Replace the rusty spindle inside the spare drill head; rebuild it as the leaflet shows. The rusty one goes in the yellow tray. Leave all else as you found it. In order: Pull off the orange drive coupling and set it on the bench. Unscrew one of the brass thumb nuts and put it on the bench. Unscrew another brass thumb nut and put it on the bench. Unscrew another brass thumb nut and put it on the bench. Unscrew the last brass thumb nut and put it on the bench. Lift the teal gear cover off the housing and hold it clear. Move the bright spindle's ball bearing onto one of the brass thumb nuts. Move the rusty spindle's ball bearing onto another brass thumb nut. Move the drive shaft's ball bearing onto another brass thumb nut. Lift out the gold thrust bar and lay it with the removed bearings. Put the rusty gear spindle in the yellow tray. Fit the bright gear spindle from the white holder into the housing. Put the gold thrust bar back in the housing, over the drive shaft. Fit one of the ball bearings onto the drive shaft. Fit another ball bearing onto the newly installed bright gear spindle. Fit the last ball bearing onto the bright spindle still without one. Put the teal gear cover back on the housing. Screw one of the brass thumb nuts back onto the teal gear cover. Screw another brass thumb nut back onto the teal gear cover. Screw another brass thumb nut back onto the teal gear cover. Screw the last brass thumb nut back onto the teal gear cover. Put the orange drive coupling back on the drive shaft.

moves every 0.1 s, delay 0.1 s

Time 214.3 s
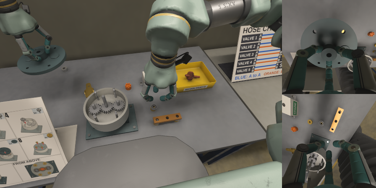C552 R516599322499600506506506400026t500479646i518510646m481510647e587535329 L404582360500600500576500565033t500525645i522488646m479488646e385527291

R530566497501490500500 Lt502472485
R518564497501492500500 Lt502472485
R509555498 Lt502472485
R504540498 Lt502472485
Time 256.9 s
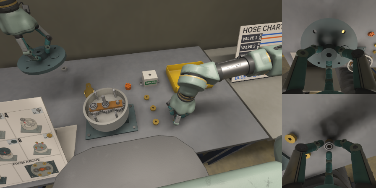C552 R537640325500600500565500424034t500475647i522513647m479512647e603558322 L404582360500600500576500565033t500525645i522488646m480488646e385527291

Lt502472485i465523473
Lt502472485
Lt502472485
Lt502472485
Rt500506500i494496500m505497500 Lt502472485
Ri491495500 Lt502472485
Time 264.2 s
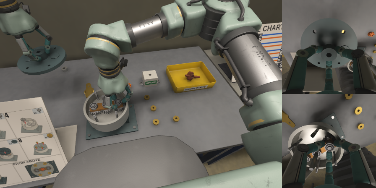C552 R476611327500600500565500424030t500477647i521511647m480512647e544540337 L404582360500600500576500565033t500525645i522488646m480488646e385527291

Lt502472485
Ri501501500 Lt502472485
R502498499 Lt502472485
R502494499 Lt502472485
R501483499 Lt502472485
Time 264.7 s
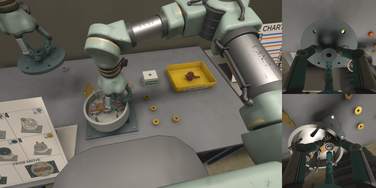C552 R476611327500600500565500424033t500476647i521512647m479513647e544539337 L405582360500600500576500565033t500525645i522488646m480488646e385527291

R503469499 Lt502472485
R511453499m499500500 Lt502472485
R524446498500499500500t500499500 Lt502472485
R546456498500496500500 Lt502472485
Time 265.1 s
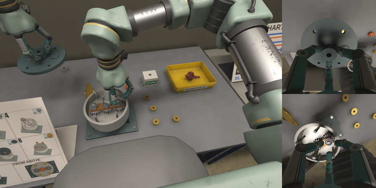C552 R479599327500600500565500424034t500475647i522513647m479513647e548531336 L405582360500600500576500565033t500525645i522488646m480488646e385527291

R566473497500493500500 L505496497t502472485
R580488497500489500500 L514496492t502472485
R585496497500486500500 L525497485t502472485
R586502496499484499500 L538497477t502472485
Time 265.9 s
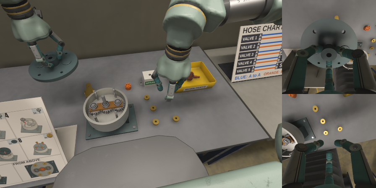C552 R525599326500600500584500445035t500475647i522513647m478513647e595532324 L423583349500600500576500565033t500525645i522488646m480488646e383526290

R541568498500484500500 L555499467t502472485
R527574498500486499500 L555499467t502472485i464523471
R516574498500488499500 L554499467t502472485
R508563498 L554499467t502472485
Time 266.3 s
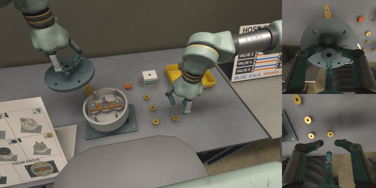C552 R536622326500600499592500460035t500475647i522513647m478513647e604546321 L440584339500600500576500565033t500525645i522488646m480488646e386526293

R504549498 L554500467t502472485i465523472
R501529498 L554501467t502472485
L551505468t502472485
L541510474t502472485i464524471
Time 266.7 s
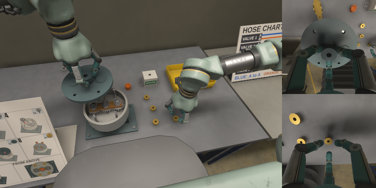C552 R537635325500600499593500463035t500475647i522513647m478513647e604554322 L457585329500600500576500565033t500525645i522488646m480488646e394526299

L529513481t502472485
L515510489t502472485
Lt502472485i465523472
L501499497t502472485
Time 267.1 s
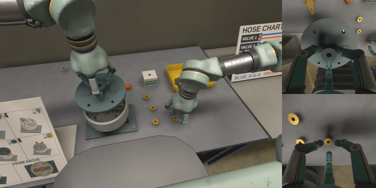C552 R537635326500600500593500463035t500475647i522513647m478513647e603554322 L465589325500600500576500565033t500525645i522488646m480488646e398529303

Lt502472485
Lt502472485
Lt502472485
Lt502472485
Lt502472485
R498499499 L498497499t502472485
Lt502472485
L498497499t502472485
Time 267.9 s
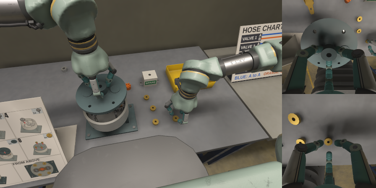C552 R537635326500600500593500463035t500475647i522513647m478513647e603554322 L465589325500600500576500565033t500525645i522488646m480488646e398529303

Lt502472485
Lt502472485
Lt502472485
Lt502472485
L499497498t502472485
L498498497t502472485
Lt502472485
L499499497t502472485
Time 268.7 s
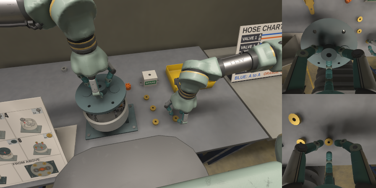C552 R537635326500600500593500463035t500475647i522513647m478513647e603554322 L464590325500600500576500565033t500525645i522488646m480488646e397529303

L499500497t502472485
L500502498t502472485
L500503498t502472485i464523471
L500504498t502472485
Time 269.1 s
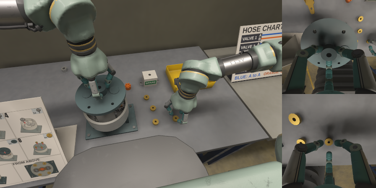C552 R537635326500600500593500463035t500475647i522513647m478513647e603554322 L464591324500600500576500565033t500525645i522488646m480488646e397530303

L500504498t502472485
L499505498t502472485i465523472
L499505499t502472485
L499505499t502472485
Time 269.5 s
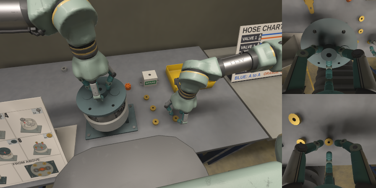C552 R537635326500600500593500463035t500475647i522513647m478513647e603554322 L464593324500600500576500565033t500525645i522488646m480488646e397532303

L500504499t502472485i464523471
L500504498t502472485
L500504498t502472485
L499505498t502472485i465523472
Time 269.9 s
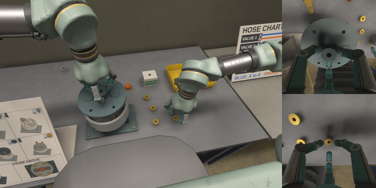C552 R537635326500600500593500463035t500475647i522513647m478513647e603554322 L464596324500600500576500565033t500525645i522488646m480488646e397534304

L499505499t502472485
L499505499t502472485
L500504499t502472485i464523471
L500504499t502472485
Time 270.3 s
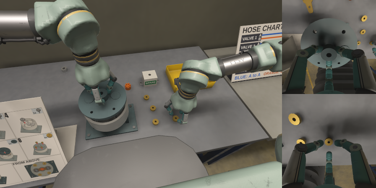C552 R537635326500600500593500463035t500475647i522513647m478513647e603554322 L464598324500600500576500565033t500525645i522488646m480488646e397535304

L500504498t502472485
L500504498t502472485i465523472
L500504498t502472485
L499504498t502472485
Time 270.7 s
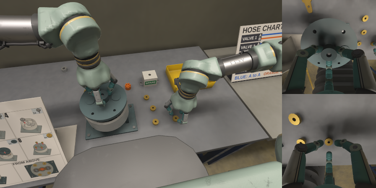C552 R537635326500600500593500463035t500475647i522513647m478513647e603554322 L464601324500600500576500565033t500525645i522488646m480488646e397537304

L499505498t502472485i464523471
L499505499t502472485
L499505499t502472485
L500504499t502472485
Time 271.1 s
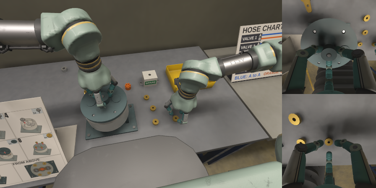C552 R537635326500600500593500463035t500475647i522513647m478513647e603554322 L464603324500600500576500565033t500525645i522488646m480488646e397539305

L500504498t502472485
L500504498t502472485
L500503498t502472485m528516482
Lt502472485
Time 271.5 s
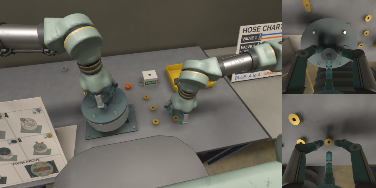C552 R537635326500600500593500463035t500475647i522513647m478513647e603554322 L464606324500600500576500565033t500525645i522488646m480488646e397540305

Lt502472485i465523472
Lt502472485
Lt502472485
Lt502472485
R499499499 Lt502472485
R499504499 Lt502472485
R499509500e495504503 Lt502472485
R499515500e495506504 Lt502472485m528515482
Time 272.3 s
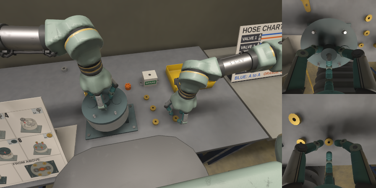C552 R537636326500600500593500463035t500475647i522513647m478513647e603554322 L464606324500600500576500565033t500525645i522488646m479489646e397540305

R499517499e495510503 Lt502472485
R499517499e498512502 Lt502472485
R500514498e496510502 Lt502472485
R500509499 Lt502472485
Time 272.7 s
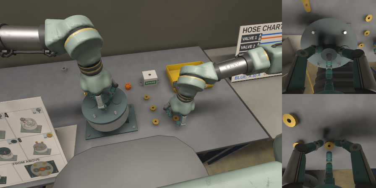C552 R536641326500600499593500463035t500475647i522513647m478513647e602557323 L464606324500600500576500565033t500525645i522488646m479488646e397540305

Lt502472485
Lt502472485
Lt502472485
Lt502472485
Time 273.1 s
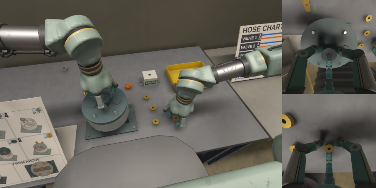C552 R536643326500600500593500463035t500475647i522513647m478513647e601558323 L464606324500600500576500565033t500525645i522488646m479488646e397540305

Lt502472485
L500497499t502472485
Lt502472485
Lt502472485
Lt502472485
Lt502472485i465524471
Lt502472485
Lt502472485
Lt502472485
Lt502472485
Lt502472485
Lt502472485
Lt502472485
Rt500504500i497498500m503498500 L499499499t501477489i470520479m523512487
Rt500505500i495497500m504497500 L499500499t501491497i487509494m510505496
Rt500506500m504497500 L499501498t500501500i501500500m499500500
Rt500505500i495497500m505497500 Lt500502500i501499500m499499500
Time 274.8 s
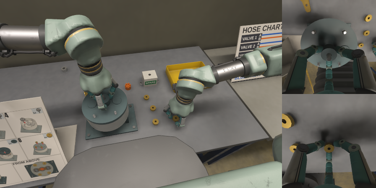C552 R536643326500600500593500463026t500479647i518510647m482511647e601558323 L464606325500600500576500565035t500526646i523487646m478488646e397540305

Rt500505498i494497497m506497497 Lt500503500i502499500m498499500
Rt500510495i487493493m512493493 Lt500503500i503499500m497498500
Rt500515492i481489489m518489489 Lt500509500i509495500m491495500
Li507495500
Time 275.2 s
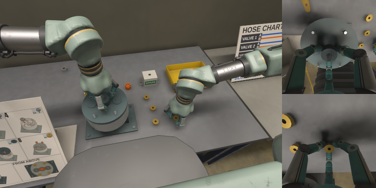C552 R536643326500600500593500463021t500482646i516509646m483510646e601558323 L464606324500600500576500565046t500532646i527485647m474485646e397540305

Lt500505501
Rm518489490 Lt500502501i502498500
Lt500502501i502498500
R499494499
R499488499 L500499499t500503501i501497501
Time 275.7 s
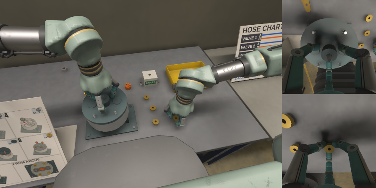C552 R536643326500600500593500463021t500482646i516509646m483510646e601558323 L464606324500600500576500565056t500536646i532483646m468482646e397540305

R499476499 L500498499i501497501
R499464499500498500500 L500496499
R498447499500489500500 L500486498t500502500
R495433499500477500500 L499474498
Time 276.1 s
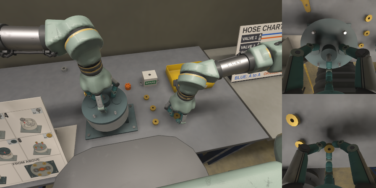C552 R536633326500600500594500466021t500482646i516509646m483510646e602552322 L464605324500600500576500565059t500538647i533481647m468482646e397540305

R489423501500462500500 L497455500t500499500
R483420501500450500500 L493441502i500501500
R471423504500442500500 L478439511
R460428506500438500500i482491490 L461447521m500499501
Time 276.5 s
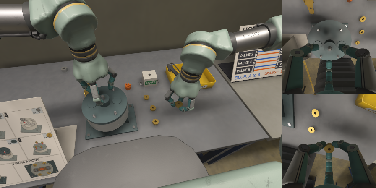C552 R532609327500600500599500513021t500482646i516509646m483510646e600535321 L462590326500600500576500565059t500538647i533481647m468482646e396529302

R446442509500437499500 L444463531
R434456512500436499500e434461518 L434477537
R425473514500437499500e425473521 L429485540
R420485515500437500500e420482520 L428489541
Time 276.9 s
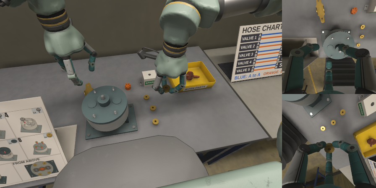C552 R513593331501600500568500574021t500482646i516509646m483510646e581521327 L444580337500600500576500565059t500537647i533481647m468481647e388524294

R418494515500437501500 L429489540
R418498515500436501500 L430490540
R420502515500436501500 L432490538
R424507515500437501500 L434491537
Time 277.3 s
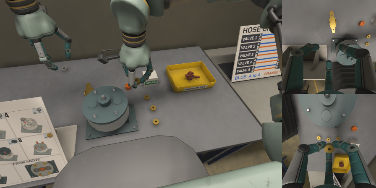C552 R487592336500600500504500600021t500482646i516509646m483510646e556519331 L421577350501600500576500565059t500537647i533481647m468481647e385523290

R441517511500444501500 L444491531
R462526507500453501500 L457493524
R482526503501468501500 L474494515
R495519500
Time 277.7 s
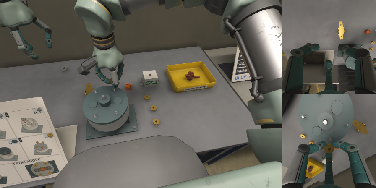C552 R471599340501600499451501587021t500482646i516509646m483510646e540524333 L405575359501600500576500565059t500537647i533481647m468481647e387522291

R500510499
hold
hold
hold
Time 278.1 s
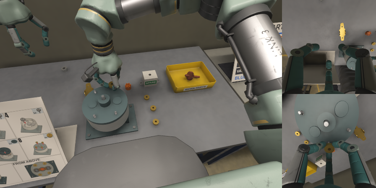C552 R471602340500600500446500584021t500482646i516509646m483510646e539526333 L404575360500600500576500565059t500537647i533481647m468481647e387522291

Rt500513494i481492490
hold
hold
hold
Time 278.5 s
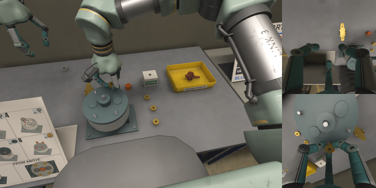C552 R471602340500600500446500584021t500482646i515510646m483509646e539526333 L404575360500600500576500565059t500537647i533481647m468481647e387522291

R503498499 L504498498
hold
R503498499 L504498499
hold
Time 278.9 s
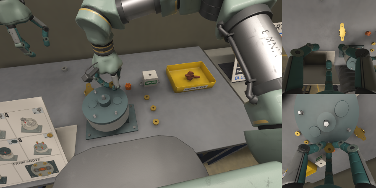C552 R471602340500600500446500584021t500482646i515510646m483509646e539526333 L405575360500600500576500565059t500537647i533481647m468481647e387522291

Ri483490490
R502499499
hold
hold
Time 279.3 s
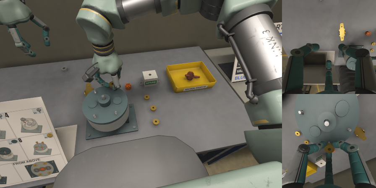C552 R471602340500600500446500584021t500482646i516509646m483509646e540525333 L405575360500600500576500565059t500537647i533481647m468481647e387522291

hold
R502499499
R502500499
R502502499
R502504498i482491490m519490490
R501505498
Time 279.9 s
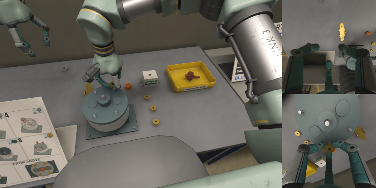C552 R471603340500600500446500584021t500482646i516509646m483509646e540526334 L405575360500600500576500565059t500537647i533481647m468481647e387522291

R501506499
R501506499
R501507499
R501506499
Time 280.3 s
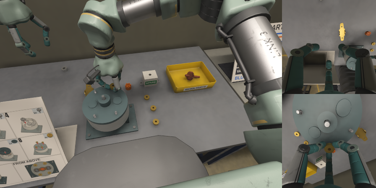C552 R471605340500600500446500584021t500482646i516509646m483510646e539527334 L405575360500600500576500565059t500537647i533481647m468481647e387522292

R502504499
hold
R501499499
hold
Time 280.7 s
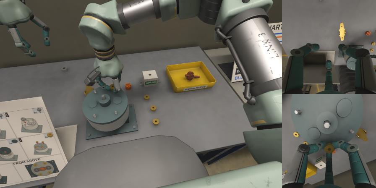C552 R471606340500600500446500584021t500482646i516509646m484510646e539528334 L405575360500600500576500565059t500537647i533481647m468481647e387522292

hold
R502499499
hold
hold
R502499499500513500500
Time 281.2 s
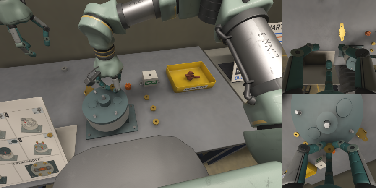C552 R471605340500600500446500584021t500482646i516509646m484510646e539528334 L405575360500600500576500565059t500537647i533481647m468481647e387522292

R502499499500529500500
R502499499500547500500
R502499499500560500500
R502499499500567500500
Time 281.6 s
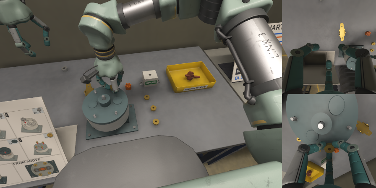C552 R471605339500600500476500597021t500483646i517508646m484511646e540528334 L405575360500600500576500565059t500537647i533481647m468481647e387522292

R502499499500571500500i480493490m517488490
R502499499500572500500
R502499499500573500500
R503499499500573500500i479494490
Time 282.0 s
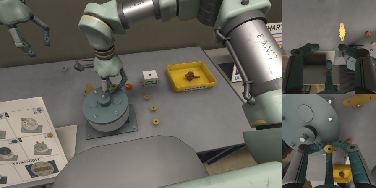C552 R471605339500600500550500586021t500482646i517508646m485511646e540530335 L405575360500600500576500565059t500537647i533481647m468481647e387522292

R503499499500573500500
R503499499500573500500
R503499499500573500500
R503499499500572500500i479495490m516488490
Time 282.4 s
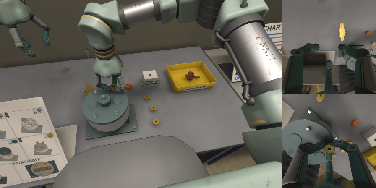C552 R471605340500600500597500524021t500482646i517508646m485510646e541532335 L405575360500600500576500565059t500537647i533481647m468481647e388522291

R503499498500572500500
R503499498500572500500
R502499498500573500500
R502499498500573500500e499514503
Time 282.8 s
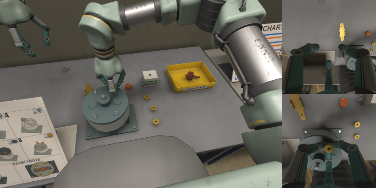C552 R471606340500600500585500447021t500482646i516508646m483509646e541534336 L405575360500600500576500565059t500537647i533481647m468481647e387522291

R502499498500573500500
R502499497500572500500
R502499498500572500500
R501499498500572500500
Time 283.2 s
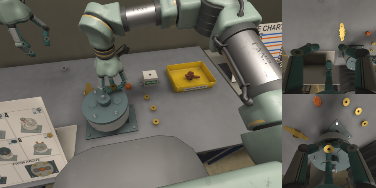C552 R471605340500600500521500402021t500482646i515509646m483509646e542538337 L405575360500600500576500565059t500537647i533481647m468481647e387522291

R501499498500573500500
R501499498500573500500
R501499498500573500500i482494490
R501499499500572501500
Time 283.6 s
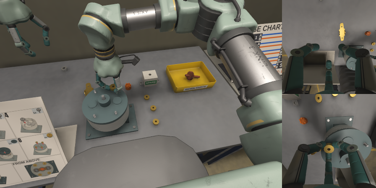C552 R471605340500600500445500417021t500482646i515509646m482509646e541542338 L405575360500600500576500565059t500537647i533481647m468481647e387522291

R501499499500572501500
R501498499500572501500i483493490m519490489
R501498499500571500500
R501498499500564500500
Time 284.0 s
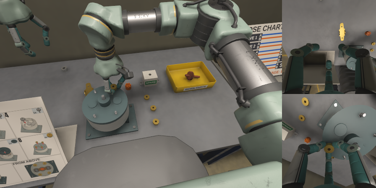C552 R471605340500600500402500481021t500482646i515509646m483509646e542546338 L405575360500600500576500565059t500537647i533481647m468481647e387522291

R501499499500556500500e497519501
R501498500500548500500e496540501 Le503503504
R501499500500535500500e495543500
R502498500500521500500
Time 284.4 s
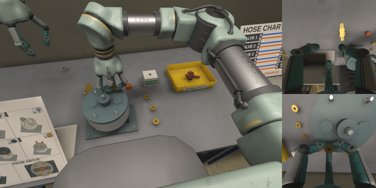C552 R471605340500600500409500542021t500482646i516509646m483510646e541556339 L405574360500600500576500565059t500537647i533481647m468481647e387522292

hold
hold
hold
hold
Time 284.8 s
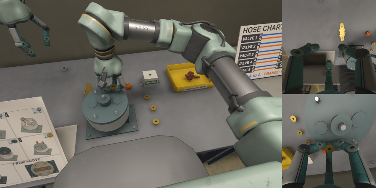C552 R472605340501600500415501553021t500482646i516509646m484510646e541559339 L405575360500600500576500565059t500537647i533481647m468481647e387522292

R501497500500497501500t500508496i488495494m511493494
R501496500500493501500t500501499i498499499m502499499
R501496500500482500500t500499500i501501500m499501500
R501496499501471500500t500498500i502501500m498501500
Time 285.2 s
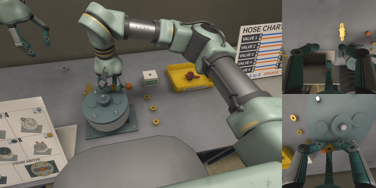C552 R471605340500600500412500547024t500481646i518510646m483510646e541559338 L405575360500600500576500565059t500537647i533481647m468481647e387522292

R501497499500455500500t500497500i502501500m497502500
R501498498500442500500t500497500i502501500m497502500
R501499499500434500500
R501499499500431500500t500498500i502501500
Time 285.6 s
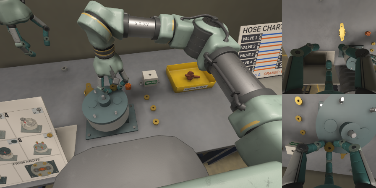C552 R471605340500600500400500493030t500477646i520511647m480512646e541554339 L405575360500600500576500565059t500537647i533481647m468481647e387522292

R501499499500429500500t500498500m499500500
R502498499500429500500
R502498499500429500500t500499500i501501500
R502498499500429500500
